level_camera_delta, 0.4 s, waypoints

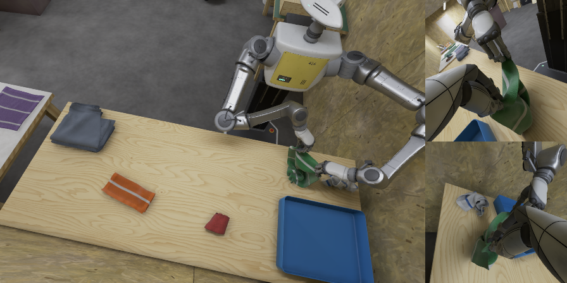R 543 943 427, 4 100 -5, 68 -7 -73, 0, tips 18 44 134, 27 56 136, 6 60 133, -12 54 132. L 624 941 287, -3 100 5, 86 5 -51, 0, tips 18 -44 134, 24 -60 135, 10 -60 137, -11 -53 131. Base. Camera 1150, 7 90 42, 100 -8 0

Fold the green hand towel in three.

R444450501499489497500t506544474i490471485m500492496r501500499 L473450523502475503500t506457474i497523489m496517491r500500500 B500500500
